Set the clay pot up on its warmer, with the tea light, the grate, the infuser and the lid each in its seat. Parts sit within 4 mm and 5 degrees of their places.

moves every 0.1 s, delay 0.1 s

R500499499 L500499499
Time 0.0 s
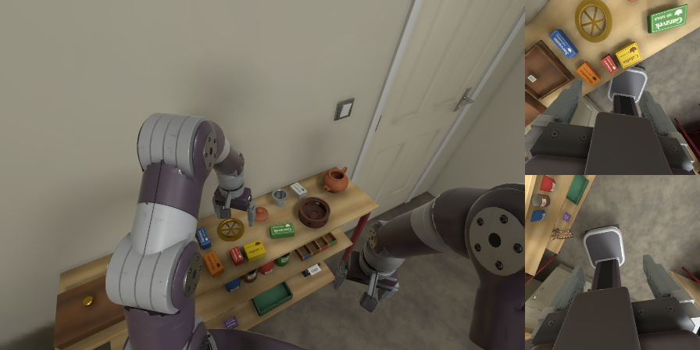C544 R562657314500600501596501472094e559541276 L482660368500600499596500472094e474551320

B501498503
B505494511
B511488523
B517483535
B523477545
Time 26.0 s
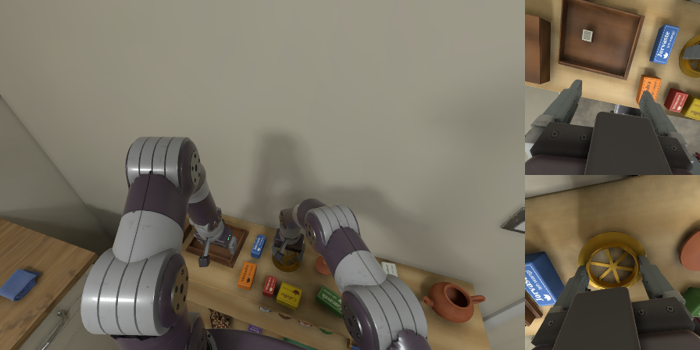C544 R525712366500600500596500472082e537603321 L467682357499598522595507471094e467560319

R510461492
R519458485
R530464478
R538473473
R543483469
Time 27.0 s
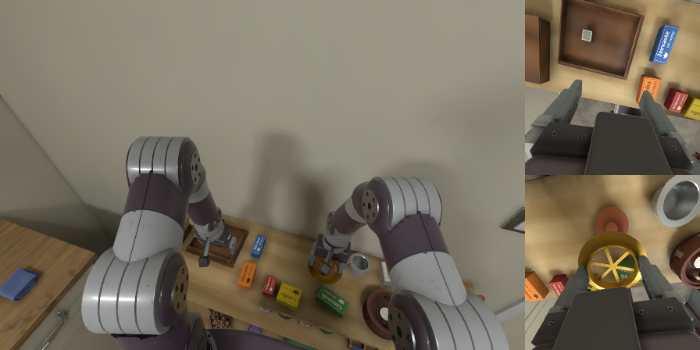C544 R556690345500600501596501472082e557572311 L467682357500598521595507471094e467560319

R545498467
R546498466499500500500
R546498466
R545499467
R542500469
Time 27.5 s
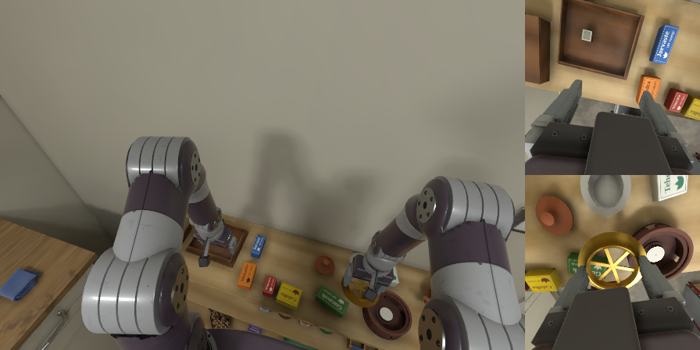C544 R580690328499600501596501472082e574567304 L467682357500598522595507471094e467560320

R538503471
R528507479
R518509486
R508506493
R502501497
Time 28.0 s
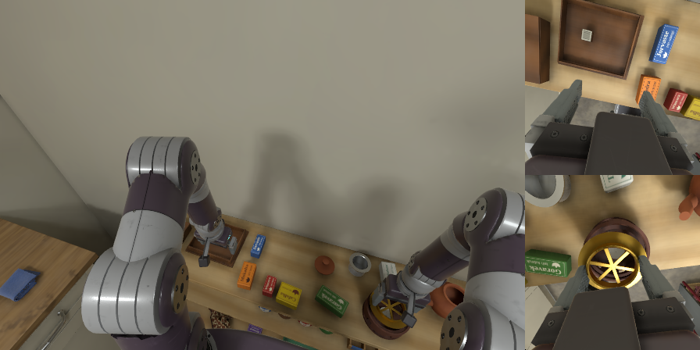C544 R597693316500600500596500472082e587569299 L467682357499598522595507471094e467560320

hold
hold
hold
hold
hold
R499500500
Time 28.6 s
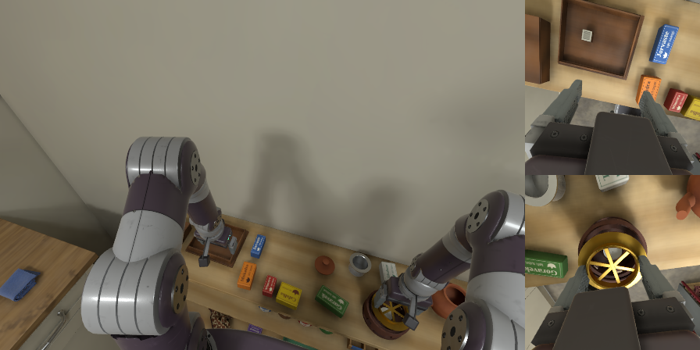C544 R598693316500600500596500472082e588569299 L467682357499598522595507471094e467560319

hold
hold
hold
R501506500
R502513501
R502513501
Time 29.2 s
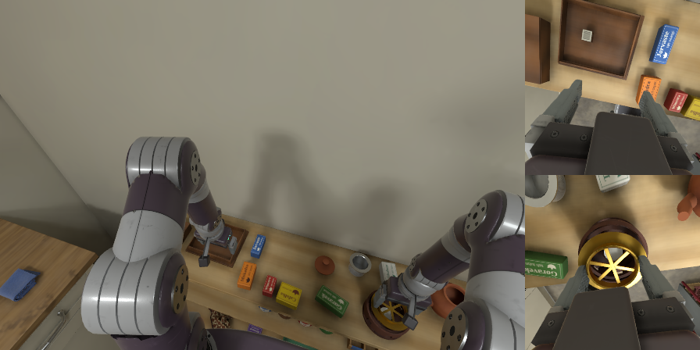C544 R598695316500600500596500472082e589571300 L467682357499598522595507471094e467560320

R501510500
R500508499
R499506499
R499503499
hold
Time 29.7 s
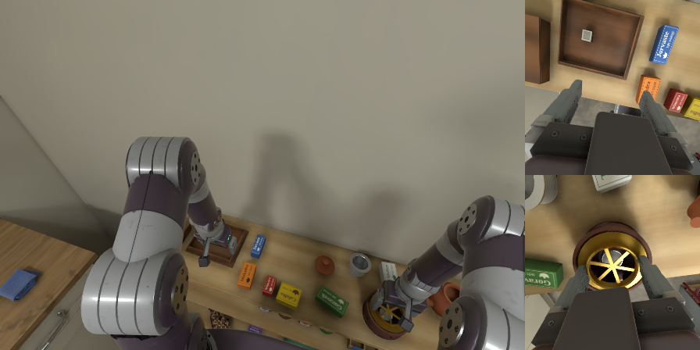C544 R598701317500600500596500472082e590576302 L467682357499598522595507471094e467560319

hold
R500500499501500501510
R500500499501500501506
R500500499500500500500
hold
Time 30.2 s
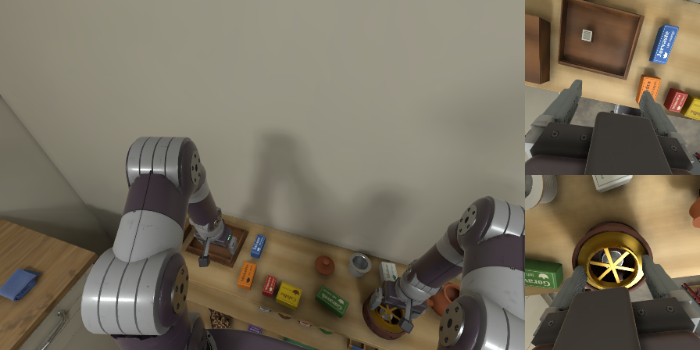C544 R599701316500600500596500472088e591577302 L467682357499598522595507471094e467560320

R500493499
R500482499
R508472500
R520467502
R532471504500500500505
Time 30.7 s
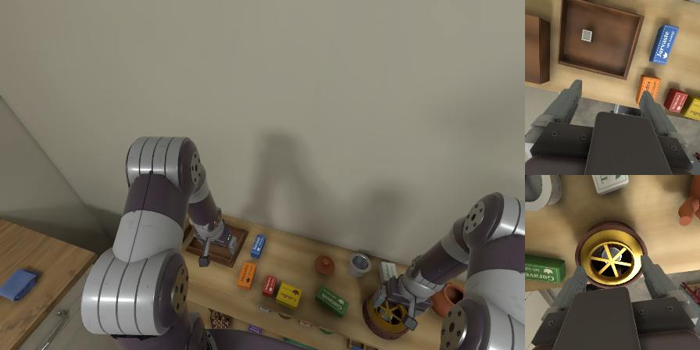C544 R600695317500600500596500472088e590571299 L467682357499598522595507471094e467560319

R542479505
R548487506
R551491506499500500500
R551492506
R551493506
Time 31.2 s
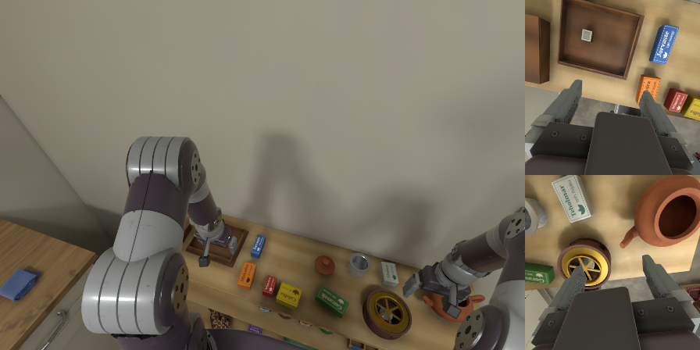C544 R619685320499600501596501472093e598568293 L467682357499598522595507471094e467560320

R548494505
R545497505
R537501504
R525506503
R513507502
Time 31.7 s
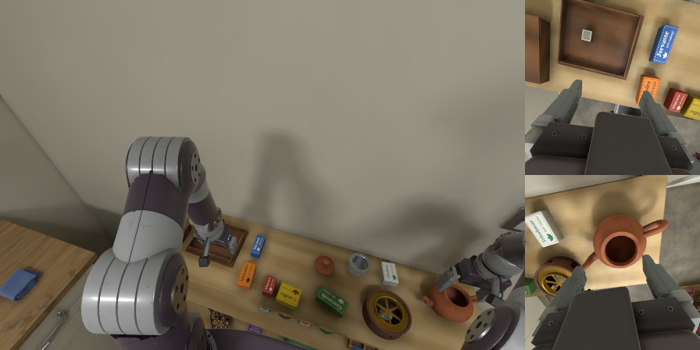C544 R645683323499600500596501472093e609576291 L467682357499598522595507471094e467560320

hold
R501500499
hold
R499499499
hold
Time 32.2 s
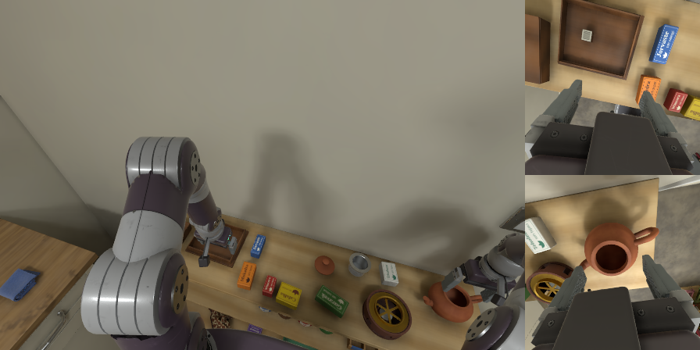C544 R649685324500600500596500472093e611579291 L467682357499598522595507471094e467560319

hold
R498498500
hold
hold
hold
R499507499
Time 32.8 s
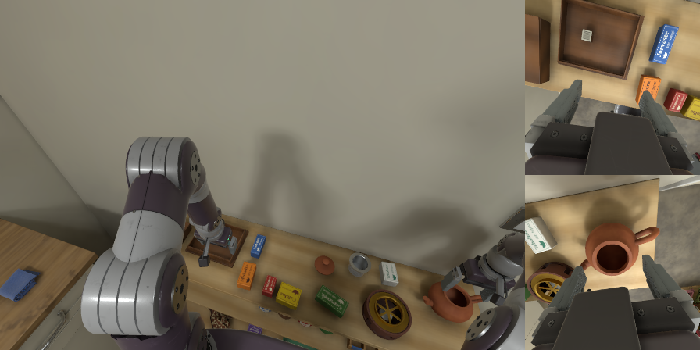C544 R649685324500600500596500472093e611579291 L467682357499598522595507471094e467560319

R498514499
R498515499
R499513499
R499510499
R499508499
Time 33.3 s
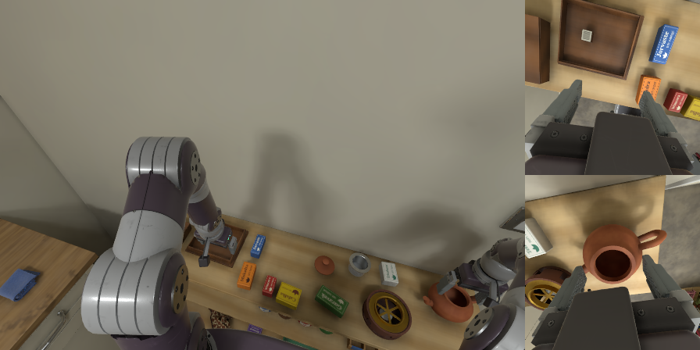C544 R648691324500600500596500472093e612583293 L467682357499598522595507471094e467560319

hold
hold
R499499500500500500460
R499499499500500500460
R499499499500500500460
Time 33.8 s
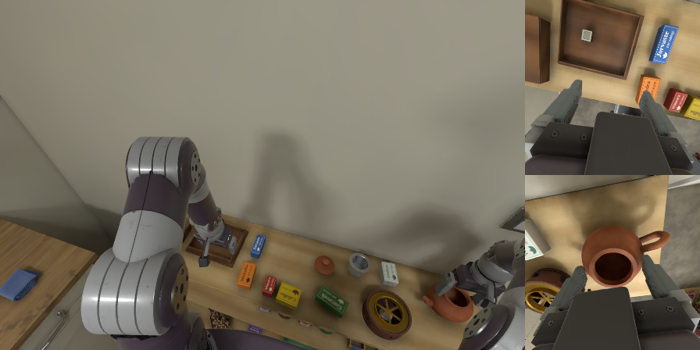C544 R648693324500600500596500472075e613585293 L467682357499598522595507471094e467560319

R499499499500500500490
R499499499500500499490
R499499499500500499490
hold
R500499499500500500500
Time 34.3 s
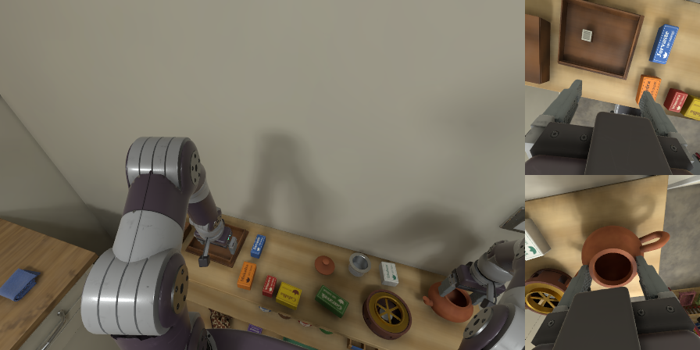C544 R649693324500600500596500472073e613585293 L467682357499598522595507471094e467560319

hold
R499499499
hold
hold
hold
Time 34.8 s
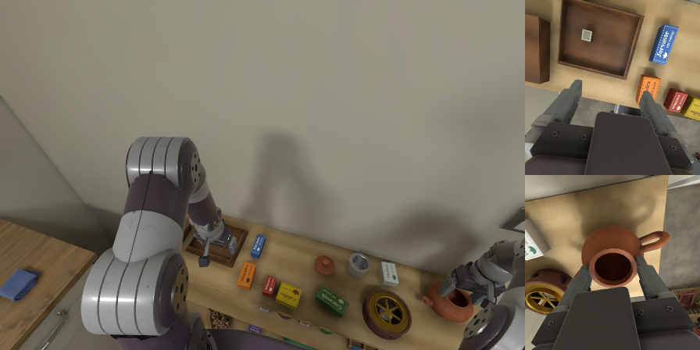C544 R648693324500600500596500472073e613585293 L467682357499598522595507471094e467560319

R499487499
R496474499
R488463498
R476459496
R464463494
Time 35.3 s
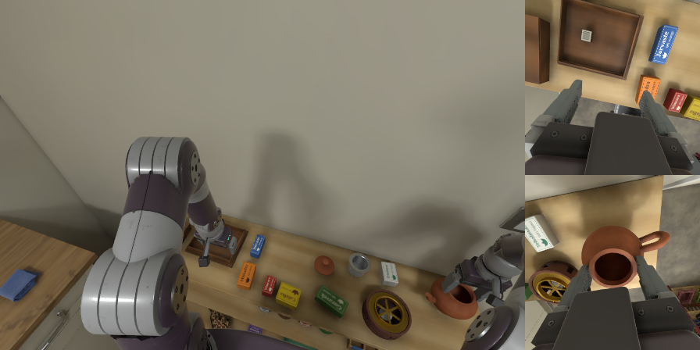C544 R645683323500600500596500472073e609577291 L467682357499598522595507471094e466560319

R456472493
R451481493
R448487492
R447490492
R447491491
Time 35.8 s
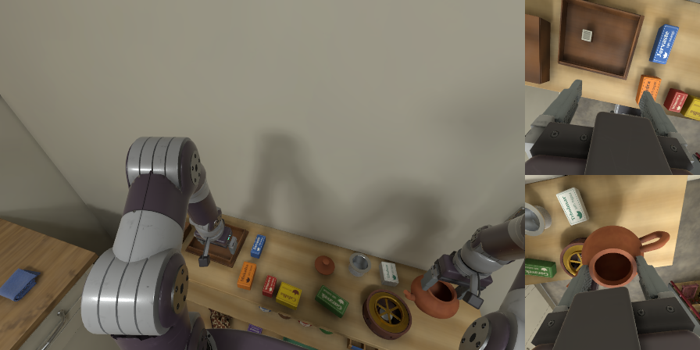C544 R621672320501600500596499472073e595560288 L467682357499598521595507471094e467560319

R451493492
R456496493
R466501494
R479505496
R490505498
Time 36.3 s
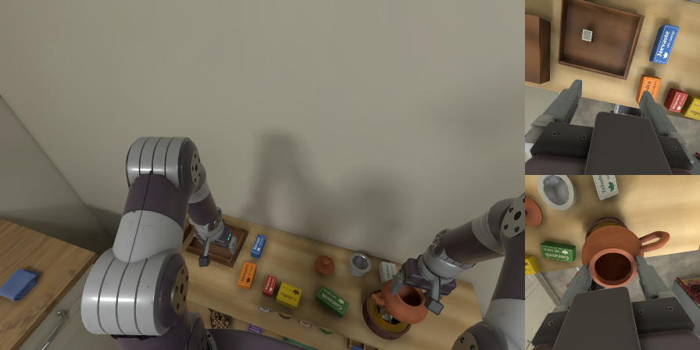C544 R600671317500600500596500472073e582553287 L467682357499598522595507471094e467560320

hold
hold
hold
hold
hold
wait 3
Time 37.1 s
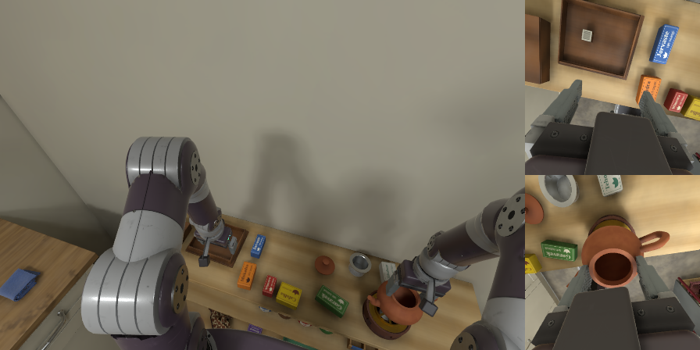C544 R598672317500600500596500472073e581554287 L467682357499598522595507471094e467560320

R500506498
R499513498
R499513499
R499508500
R499506499
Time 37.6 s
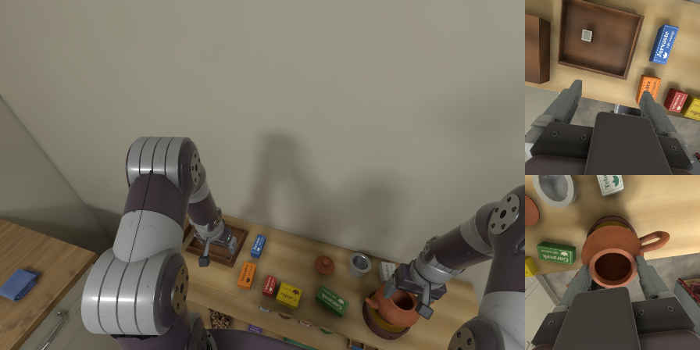C544 R598677317500600500596500472073e583557290 L467682357499598522595507471094e467560319

R499506498
R499507498
R500506499
R500503499
hold
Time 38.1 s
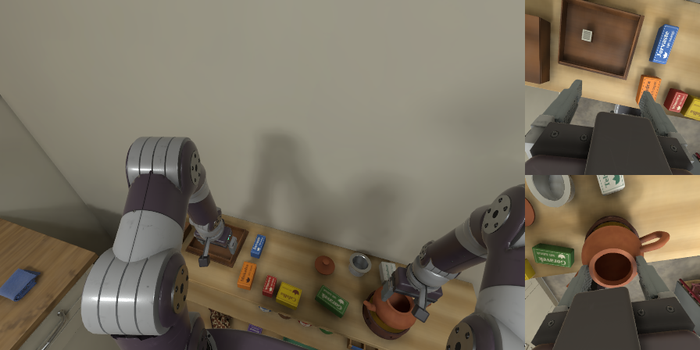C544 R598681316500600500596500472073e584560292 L467682357499598522595507471094e467560319

hold
R500500499500500500511
hold
hold
R499499499
R499493500
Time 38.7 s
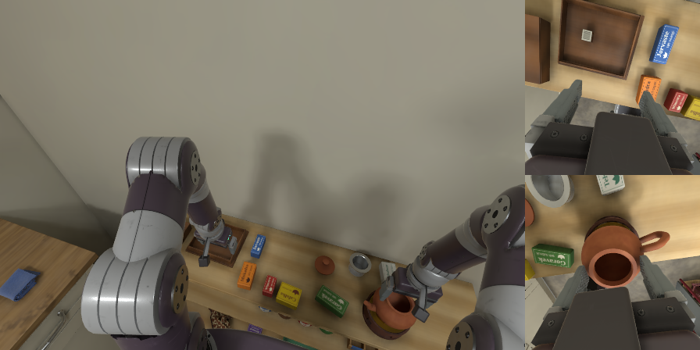C544 R598681316500600500596500472084e585560293 L467682357499598522595507471094e467560320

R499483500
R498476508
R494474520
R491482533500500500508
R489497542
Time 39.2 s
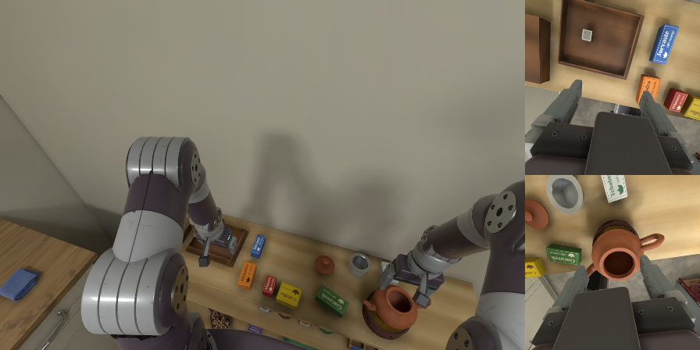C544 R596671323500600500596500472084e581555290 L467682358499598522595507471094e467560320

R488509545
R488515545
R488520542501500500500
R489526539
R491531532
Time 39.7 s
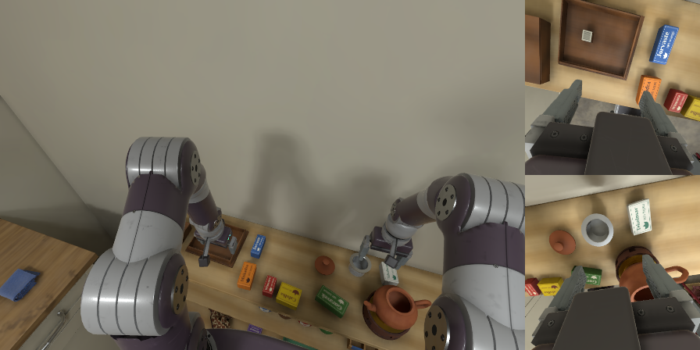C544 R590678346500600499596500472092e577565303 L467682357499598522595507471094e467560319

R493534524
R495531515
R498525506
R500516501
R500507499
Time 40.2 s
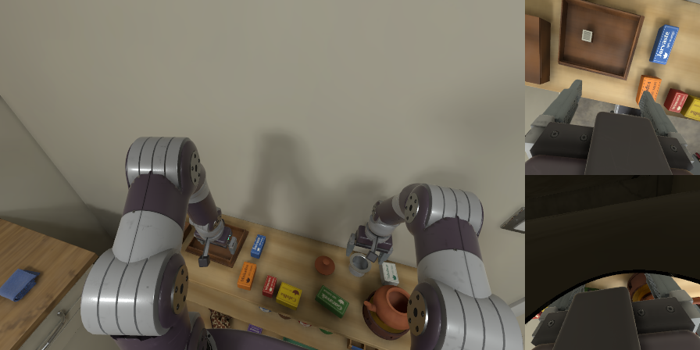C544 R587693355500600499596500472092e576580313 L467682357499598522595507471094e467560319

R500501499
hold
hold
R500510499
R500519498
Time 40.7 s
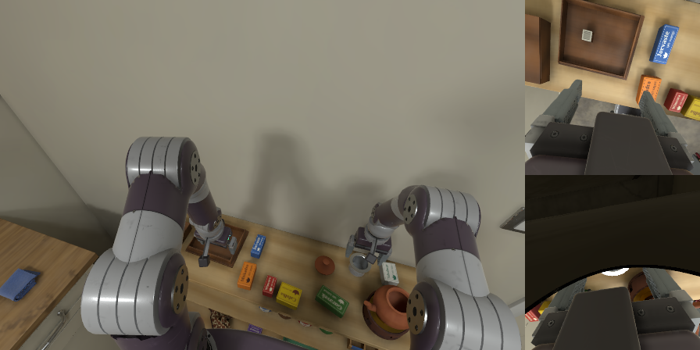C544 R587695356500600500596500472092e576582314 L467682357499598522595507471094e467560319

R500519498
R500513499
R500506499
hold
hold
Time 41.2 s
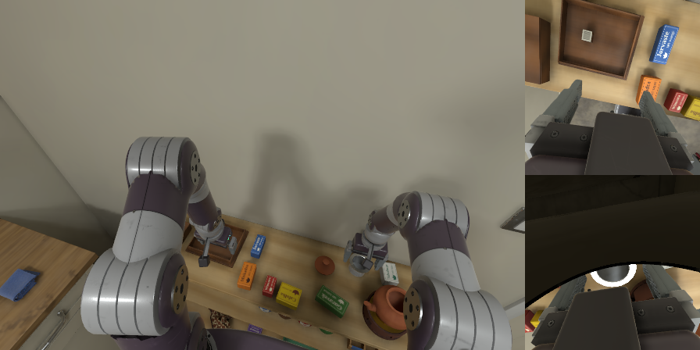C544 R587702355500600500596500472092e577588316 L467682357499598522595507471094e467560319

R499499499500500500460
R500500499500500500460
R500499499500500500460
R500499499500500500490
R500499499500500500490
R500499499500500500490
hold
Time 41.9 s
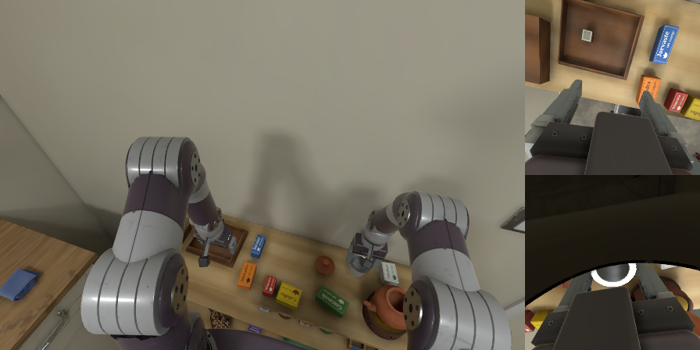C544 R587702355500600500596500472071e577588316 L467682357499598522595507471094e467560319

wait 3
R500488499
R500475499
R500463497
R501456495
R503452491
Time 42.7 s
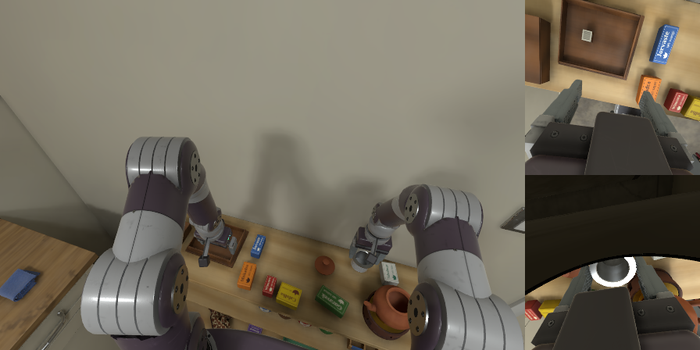C544 R587691355500600500596500472071e576581313 L467682357499598522595507471094e467560319

R504452486
R506455478
R508459471
R510464464
R510470459
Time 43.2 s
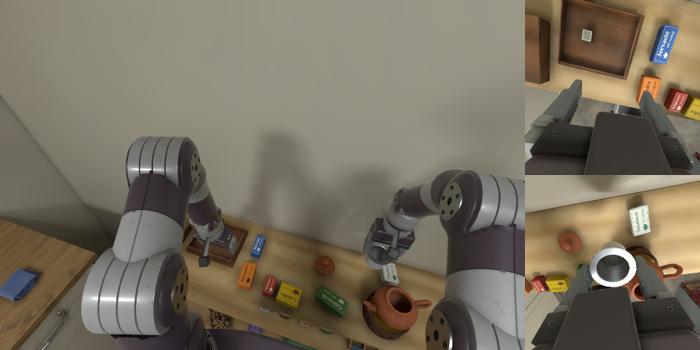C544 R590668344500600501596500472071e575561301 L467682357499598521595507471094e467560319

R511476456
R512480454
R512488456e503481473
R510495460e504487481
R507505472
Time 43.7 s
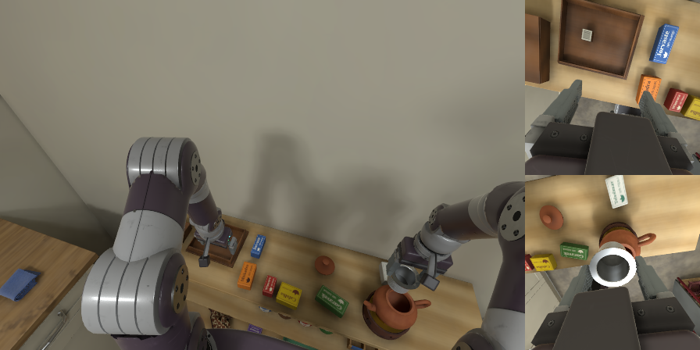C544 R597659322500600501596501472071e576549284 L467682357499598521595507471094e467561320

R504511485
R501509494
hold
hold
hold
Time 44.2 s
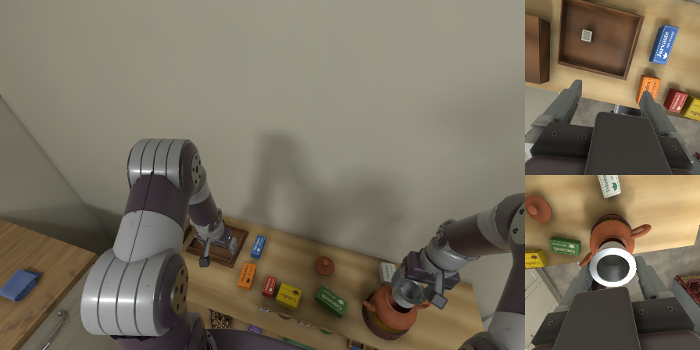C544 R598662317500600500596500472071e578548282 L467683357499598522595507471094e467561320

hold
R500508498
R499516498
R499517498
R499515498
